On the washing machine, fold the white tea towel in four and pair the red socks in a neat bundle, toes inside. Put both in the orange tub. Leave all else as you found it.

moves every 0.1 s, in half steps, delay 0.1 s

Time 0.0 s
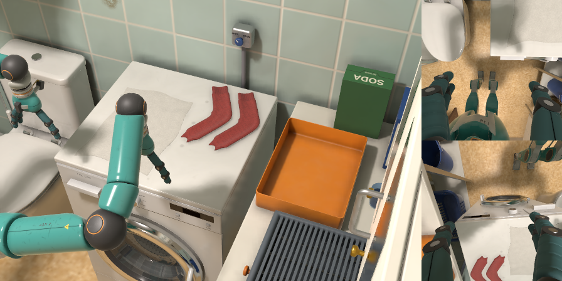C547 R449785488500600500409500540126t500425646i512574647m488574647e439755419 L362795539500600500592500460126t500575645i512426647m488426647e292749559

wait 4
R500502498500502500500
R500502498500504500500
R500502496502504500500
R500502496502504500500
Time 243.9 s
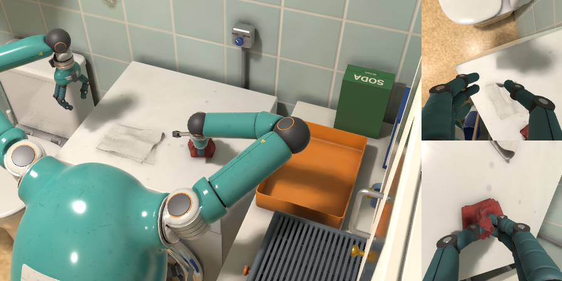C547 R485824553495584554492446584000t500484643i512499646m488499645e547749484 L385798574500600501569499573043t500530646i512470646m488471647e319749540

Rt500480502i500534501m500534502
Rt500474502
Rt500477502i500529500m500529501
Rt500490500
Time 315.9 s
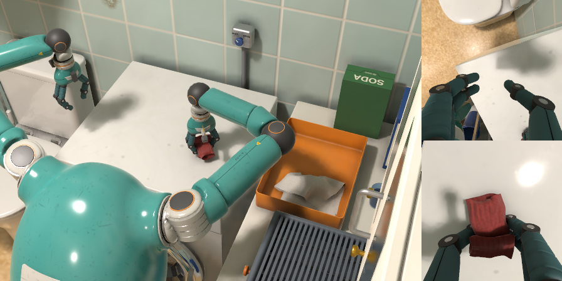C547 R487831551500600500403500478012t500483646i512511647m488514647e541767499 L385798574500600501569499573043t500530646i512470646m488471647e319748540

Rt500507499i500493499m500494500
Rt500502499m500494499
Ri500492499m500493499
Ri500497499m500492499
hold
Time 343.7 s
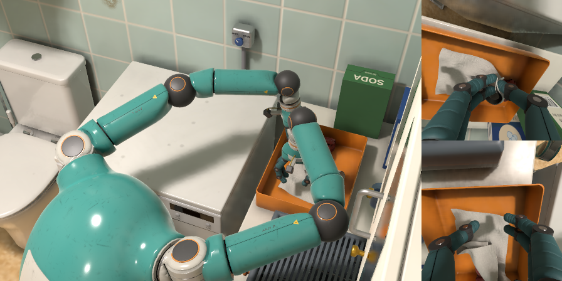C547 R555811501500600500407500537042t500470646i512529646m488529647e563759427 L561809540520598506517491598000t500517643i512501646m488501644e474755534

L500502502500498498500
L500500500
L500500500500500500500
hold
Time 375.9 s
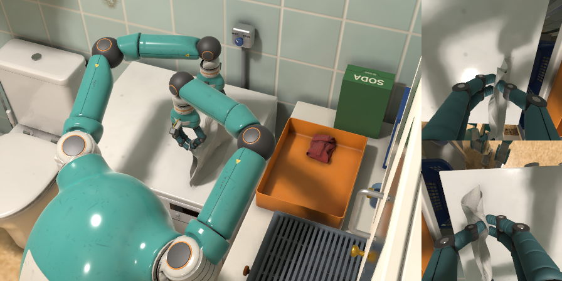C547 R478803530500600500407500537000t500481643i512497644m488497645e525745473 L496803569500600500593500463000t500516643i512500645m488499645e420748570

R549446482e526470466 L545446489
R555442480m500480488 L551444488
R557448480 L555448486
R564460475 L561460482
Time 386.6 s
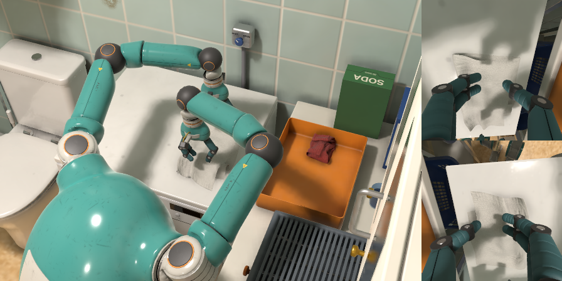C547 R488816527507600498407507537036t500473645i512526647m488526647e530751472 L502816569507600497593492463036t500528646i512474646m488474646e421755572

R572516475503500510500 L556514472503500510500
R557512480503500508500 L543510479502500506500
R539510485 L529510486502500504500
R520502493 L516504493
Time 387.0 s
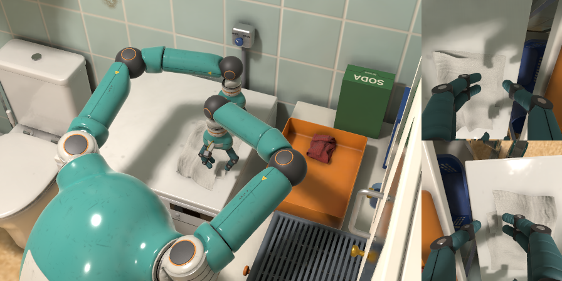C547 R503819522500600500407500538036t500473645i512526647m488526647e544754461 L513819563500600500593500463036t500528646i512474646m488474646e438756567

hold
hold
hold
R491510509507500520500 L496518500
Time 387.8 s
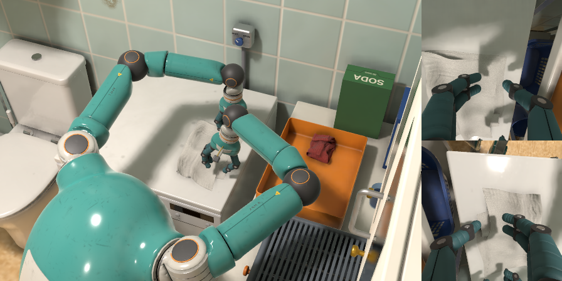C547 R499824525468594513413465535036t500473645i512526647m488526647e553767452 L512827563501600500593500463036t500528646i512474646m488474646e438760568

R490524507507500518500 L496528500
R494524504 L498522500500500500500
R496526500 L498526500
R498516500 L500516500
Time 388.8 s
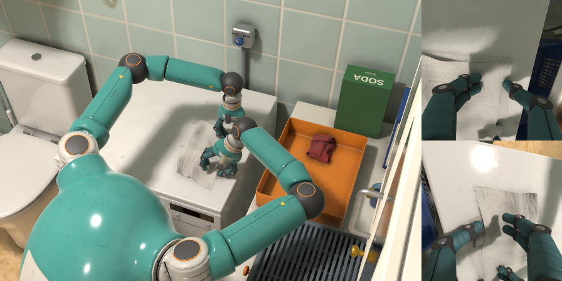C547 R497829526461591516416458533034t500475645i512526647m488526647e555773451 L511832563500600500593500463036t500528646i512474646m488474647e438762568

R494504468t500494502
R494506466
R494506466t500494501
R494506466t500493501
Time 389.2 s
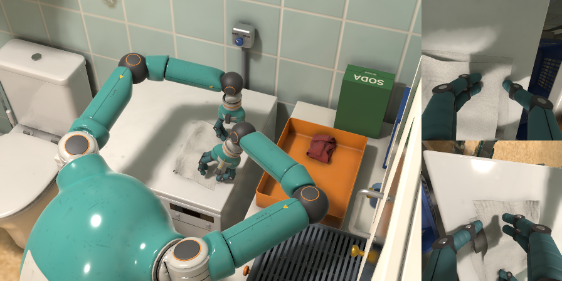C547 R496829521461591516416458533033t500475645i512526647m488526647e557772447 L511832563500600500593500463036t500528646i512474646m488474647e438762568

R494506468
R494506470t500493502
R497506482t500493502
R499506492t500492502
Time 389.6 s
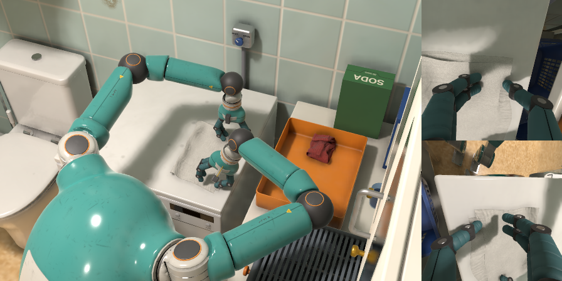C547 R494829514461591516416458533035t500474645i512526647m488526647e559772443 L511832563500600500593500463036t500528646i512474647m488474647e438762568

hold
Li500498501
hold
R502504498t500488501i500504500m500504500 L500504500t500504500i500494501m500495500
R502488498t500477500i500513500m500512500e500486498 L500484500t500512500i500483500m500485500
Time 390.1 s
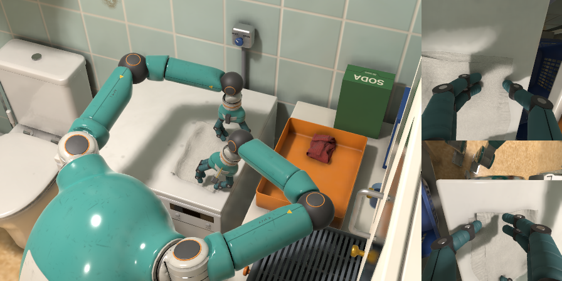C547 R494829513461591516416458533035t500474645i512526647m488526647e559772443 L511832563500600500593500463036t500528646i512474647m488474647e438762568

R502468500t500474500i500513500m500512500e498478500 L496464500t500512500i500480500m500482500
R506460506500492498500t500479499m500509500e498476500 L486454501498492498500i500487500m500489500
R511462509504480494500t500499500 L474458502498480500500t500504500i500498500m500497500
R511474513505464486500t500509500 L464468505498462500500i500503500m500501500
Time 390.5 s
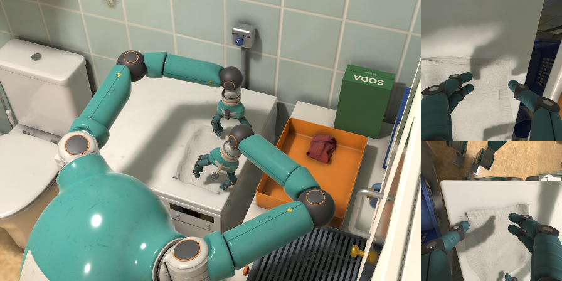C547 R495823514461591515415458531071t500449645i512538647m488538647e559768443 L510826563500600500594500465064t500539646i512457647m488459647e436759569

R513484515507450479500t500511500 L456478505496448500500m500502500
R515486517508444477500 L450482508494442500500
R518488521508442477500 L446482506494442500500
R516492525508442477500e474480536 L450484502496442500500
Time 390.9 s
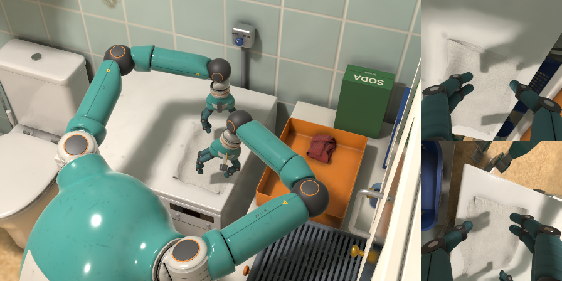C547 R498819517469595508405469499064t500458645i512539647m488539647e555765449 L501821564501600497600499499063t500540646i512460647m488460647e426755571

R514494531508442477500 L454488497496440500500
R513496535509442481500 L457492491496438500500
R509500541509442487500 L461496485496440498500e456488501
R506502550509438489500 L464500474496438498500e458486499
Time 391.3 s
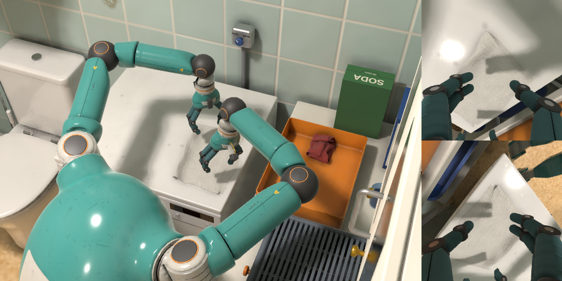C547 R501817523482598503411485457063t500459645i512539647m488539647e550763457 L491818563503600495590499543063t500541646i512460647m488460647e415753572

R502504556509438491500 L468504468496438498500e462490499
R502508560509440491500 L472508466496438498500e468494498
R502506560509440491500 L474508468496440496500e470496498
R502506550508450493500 L478506473496448498500e476494498
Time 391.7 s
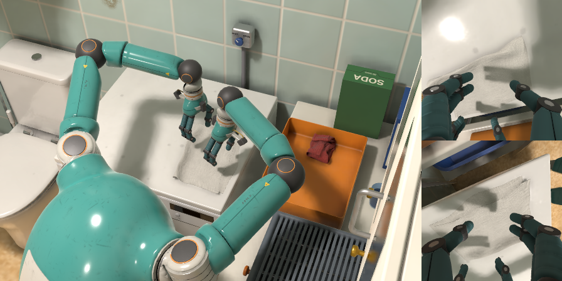C547 R502818535487599503439494421063t500459645i512539647m488539647e542765466 L484818557507600495562499578063t500541646i512460647m488460647e407751572

R501504538506464496500 L484504479498462498500
R501504520504480498500 L493504488498480500500
L498500496
L500500500500498500500
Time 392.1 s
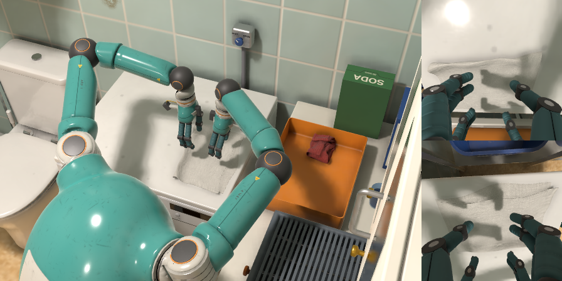C547 R502819543490599504463499407063t500459645i512539647m488539647e536766471 L480819552510599496538500593063t500541646i512460647m488460647e403750572

L500500500
hold
R500504500 L500502500
R502516498500498498500 L500516494500498500500
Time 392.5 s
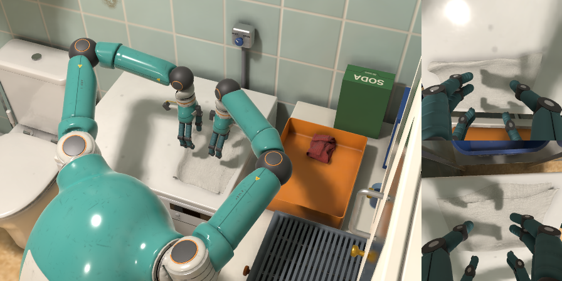C547 R502819543490599504463500407063t500459645i512539647m488539647e536766471 L480819552510599496537500593063t500541646i512460647m488460647e403750571

R504528494500494496500 L499532488500496502500
R503536492498492496500 L501540486500494504500
R503538492498494498500 L501542486500494502500
R502534494500496498500 L499538488
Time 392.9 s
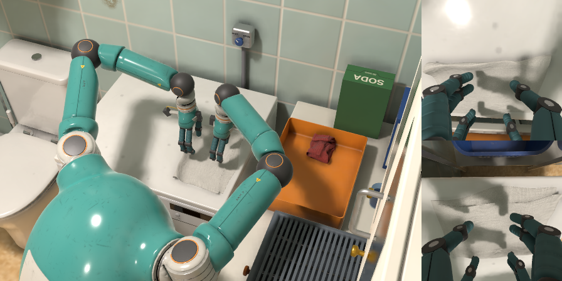C547 R503824542492600503466500406063t500459645i512539647m488539647e537768471 L480825550509600497534500594063t500541646i512460647m488460647e405751572

R502528496 L500528494
R500524498 L500522498
R500520498 L500520498
R500512500e500500500 L500514498
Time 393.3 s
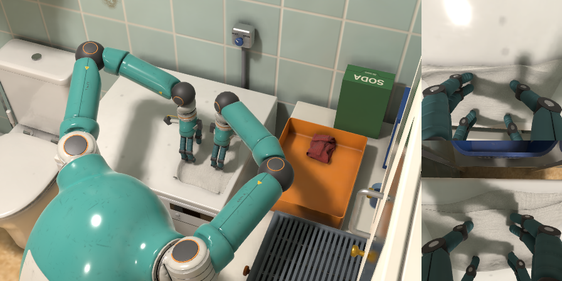C547 R503831541492600503468500405063t500459645i512539647m488539647e538772471 L480831549508600497533500594063t500541646i512460647m488460647e407754573

R500510500
hold
Ri500501501
Rt500504500i500496501m500496500 Lt500496500i500504501m500504500
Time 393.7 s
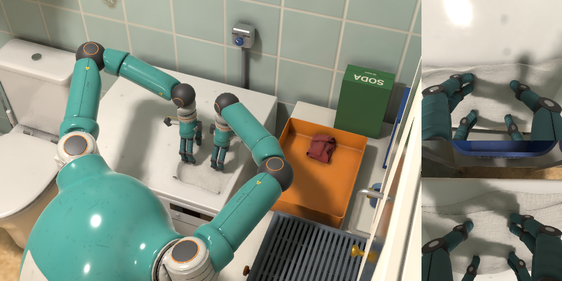C547 R503831541492600503468500405063t500459645i512539646m488539647e538771471 L480832548508600496533501594063t500541646i512461646m488460647e407754573

R500510500t500505500i500495501m500495500 L500510502t500495500i500505501m500505500
Rt500505500m500495500 Lt500495500m500505500
Rt500505500i500495501m500495500 Lt500495500i500505501m500505500
Rt500505500m500495500 L502508504t500495500m500505500
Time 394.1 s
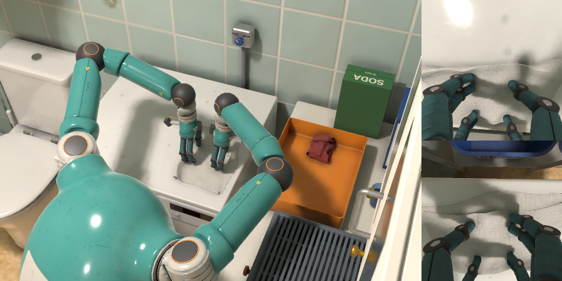C547 R503831540492600502468500405056t500463645i512537646m488535647e538772471 L480832548508600496533501594056t500537646i512463646m488464647e407754573

R502510504t500505500m500495500 Lt500495500m500505500
Rt500505500i500495501m500495500 Lt500495500i500500501m500505500
Rt500505500m500495500 Lt500494500m500506500
Rt500505500m500495500 Lt500494500m500506500
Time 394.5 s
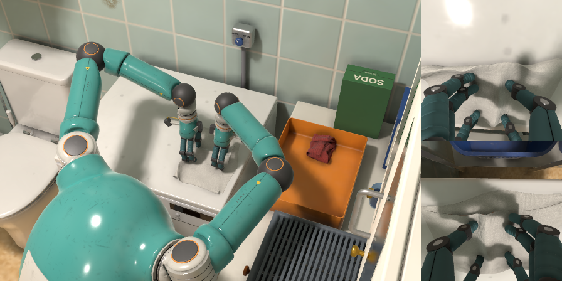C547 R503831540492600502468500405048t500468645i512537646m488530647e538772471 L480832548508600496533501594048t500532646i512463646m488470647e407754573

Rt500505500i500500501m500495500 L500510504t500494500m500506500
Rt500505500m500495500 Lt500494500m500506500
Rt500505500m500495500 Lt500494500m500506500
Rt500505500m500494500 Lt500494500m500506500
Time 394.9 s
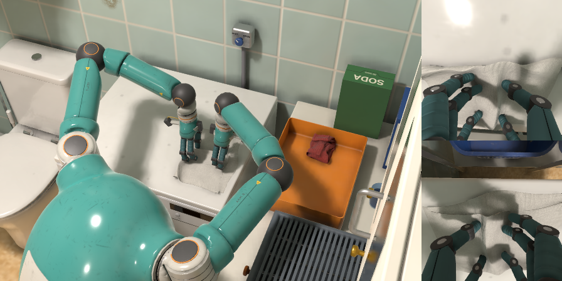C547 R503831541492600502468500405039t500474645i512537646m488524647e538771471 L480832548508600496533501594037t500524646i512462646m488478647e407754573

Rt500505500m500494500 Lt500494500m500506500
Rt500505500m500494499 Lt500494500m500506500
Rt500505500m500493499 Lt500494500m500506500
Rt500505500 Lt500494499m500507499
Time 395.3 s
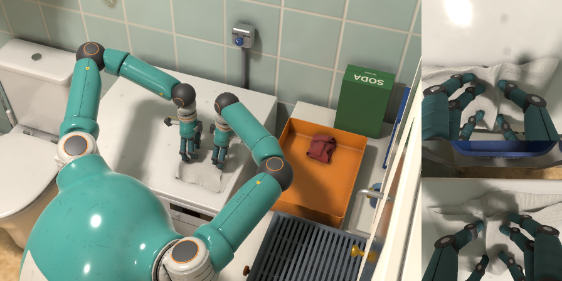C547 R503831541492600502468500405033t500479646i512536646m488521647e538771471 L480832548508600496533501594029t500518646i512462646m488483647e407754573

Rt500505500m500494499 Lt500494499m500507499
Rt500505500i500501500m500494499 Lt500494500m500508499
Rt500505500m500494499 Lm500503499
Rt500505500m500494500 Lt500495500i500499500m500502499
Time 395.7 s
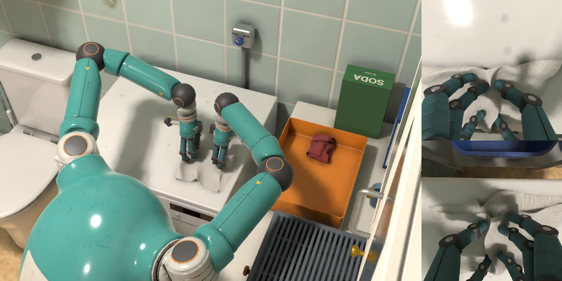C547 R503831541492600503468500405025t500484646i512535646m488518647e538771471 L480832548508600496533501594021t500513646i512463646m488486648e407754573

Rt500505500m500499500 Lt500494499
Rt500505500 Lt500494499
R502512500t500506500 Lt500495498i500504501m500506498
Rt500506500m500498499 Lt500484492i500514499m500516494
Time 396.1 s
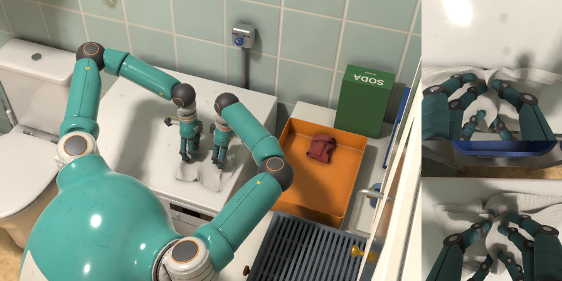C547 R503831541492600503468500405020t500489646i512535646m488518647e538771471 L481832548509600496533500594017t500508646i512462646m488485647e407754573

Rt500502500i500500501 Lt500474484i500523496m500524489
Rt500511494i500490499m500488496 Lt500474482i500525494m500524488
Rt500522487i500481497m500478492 Lt500475483i500520495m500525488
R502512500t500528481i500474494m500472488 Lt500475484m500526488
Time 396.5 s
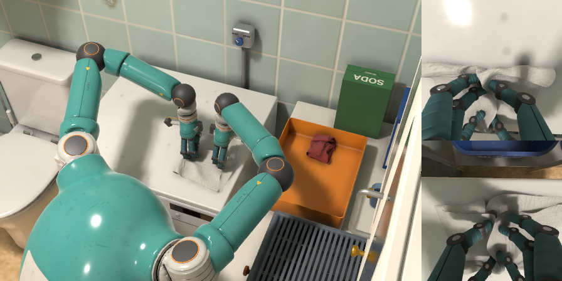C547 R503831541492600503468500405015t500494645i512534646m488518647e538771471 L481833548509600497533500594001t500502643i512478644m488489646e407755573

Lt500475483
Rt500523484i500483495m500474488 Lm500527487
Lt500474483
hold
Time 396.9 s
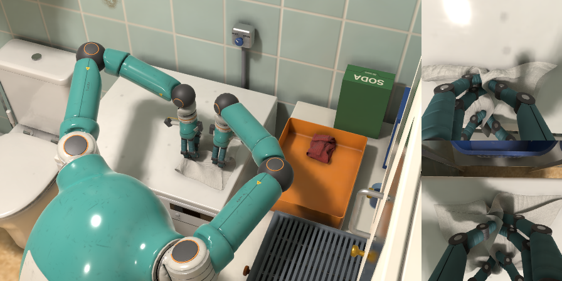C547 R503831541492600503468500405002t500500642i512524644m488515646e538772471 L481833548509600497533500594000t500501643i512481643m488488646e407754573

hold
R504496500 L496494502i500510497m500528487
R504480500 L496476502
R504464500 L498458502t500474482
R502454500 L500450500i500511496m500529486
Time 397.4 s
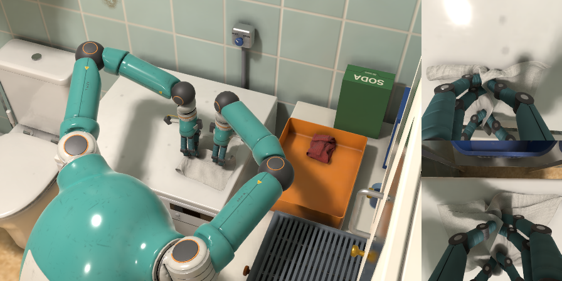C547 R503829541492600503468500405002t500500642i512523644m488515646e538771471 L481829549509600497533500594000t500501643i512481643m488488647e406754573

R504448498 L500448496m500530486e495476492
R504444494 L502442494e499472490
R503448492 L502446494
R504460494 L502458494
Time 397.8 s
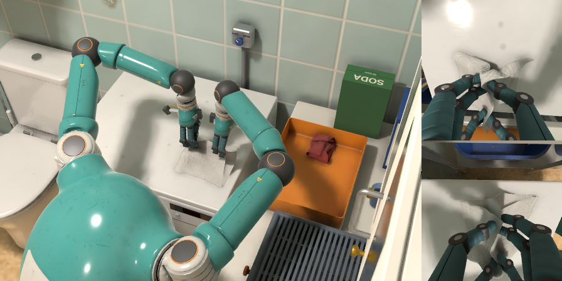C547 R504817540492600503468501405002t500500642i512523644m488515646e538765470 L481817548509600497533500594000t500500643i512482643m488487647e405749571

R502476496 L500476498t500474482
hold
R502500500
Li500511496m500531485
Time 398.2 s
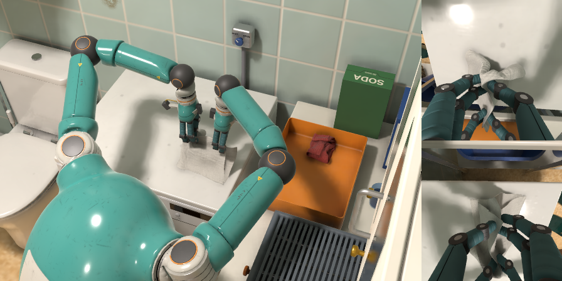C547 R504813539492600503468500405002t500500642i512523644m488515646e538762469 L481813547509600497533500594000t500500644i512482643m488487648e405747571

hold
hold
R502478494500502500500 L502478496500500502500
R505454490500504500500e503472490 L504456494500502502500
R509436485500506500500e503458486 L507438489500504502500
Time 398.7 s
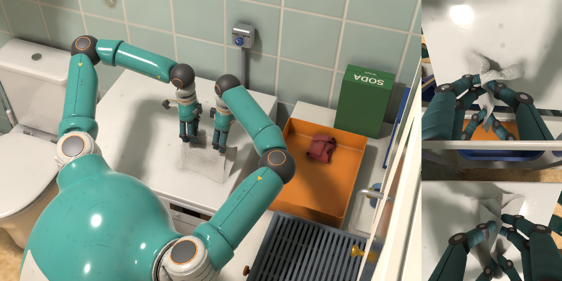C547 R504811539492600503467500405002t500500642i512523644m488515646e538762469 L481811547508600497533500594000t500500644i512482643m488487648e405746570

R511430481 L509430485502504502500
R518432471500504502500 L516434475502504500500
R529440460500506502500 L528442464500504500500
R540454443498506500500 L540456447e555470482
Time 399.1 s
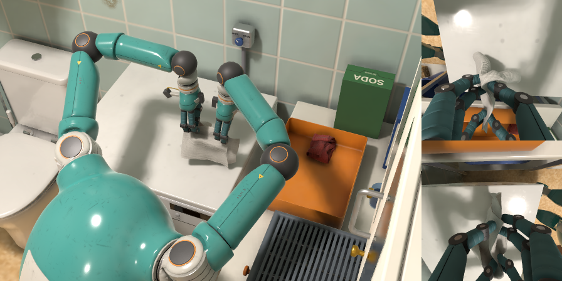C547 R506797535492600503464500407002t500500642i512523644m488515646e540754465 L484797543508600497536500593000t500500644i512482643m488487648e408741568

R549468430498506500500 L549468434500502502500e567468477
R555476424500506500500 L553478428500504500500e574472473
R559480422500504500500 L555482424e576476469
R559482422498504500500 L557484424500502500500e578480464
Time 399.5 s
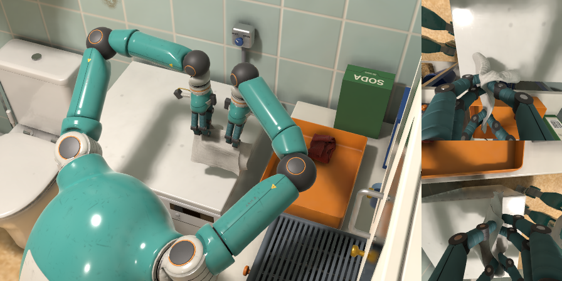C547 R516789521492600504460500408002t500500642i512523644m488515646e549750453 L494789531508600497538500592000t500500644i512482643m488487648e422735564

R559484424498504500500 L559486426e577480458
R559488428500504500500 L559488430
R559490430500504500500 L557492432498502500500
R557492434498504500500e521498428 L556496436
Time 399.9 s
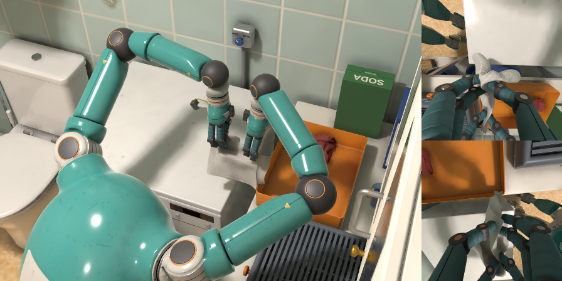C547 R530785503492600504457500410002t500500642i512523644m488515646e559750432 L508785513507600497539500592000t500500644i512482643m488487648e442730553

R554494438498504500500 L554496442500502500500
R554496440500504500500 L554498444500502500500
R556498442500504500500 L556500444
R558500444 L556502444500502500500
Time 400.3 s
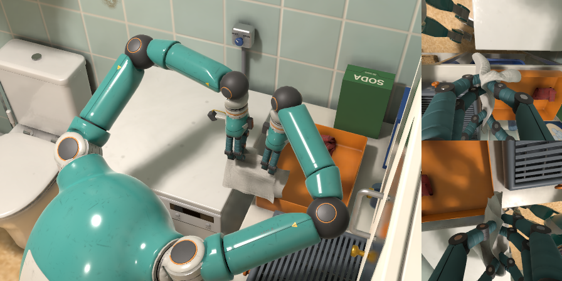C547 R540784492492600504454500411002t500500642i512523644m488515646e562751421 L518784502507600497541500591000t500500644i512482643m488487648e452730545

R558500444498504500500e504500440 L556502444
R556500442 L556504446
R554500444500504498500 L554504448500502498500
R547502455500504498500 L545504457
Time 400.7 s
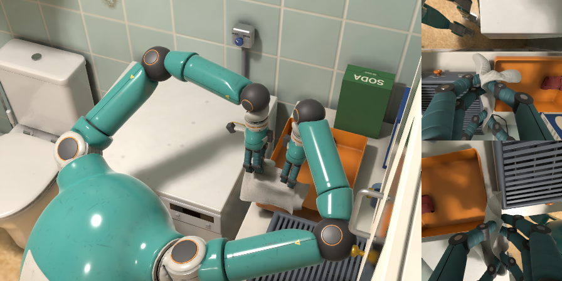C547 R552784479492600504452499412002t500500642i512522644m488515646e563751407 L530784490507600496542500591000t500500644i512482643m488487648e464731533

R536500465500504500500 L534502468
R519500483 L519502483500500500500
hold
hold
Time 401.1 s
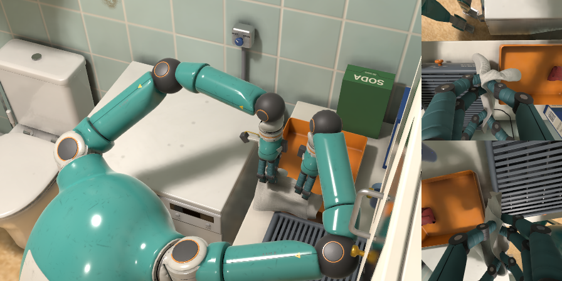C547 R559784472492600504450499413002t500500642i512522644m488515646e563753400 L538784483507600496543500590000t500500644i512482643m488487648e470733524

hold
hold
hold
hold
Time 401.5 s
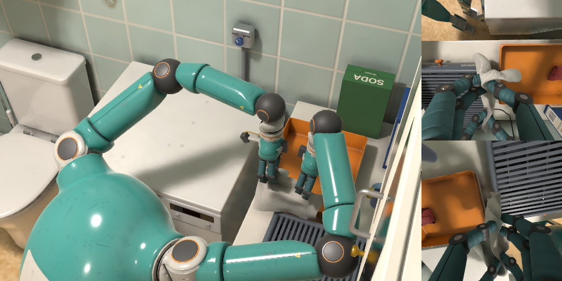C547 R559784472492600504450499413002t500500642i512522644m488515646e563753400 L538784483507600496543500590000t500500644i512482643m488487648e470733524

hold
hold
hold
hold
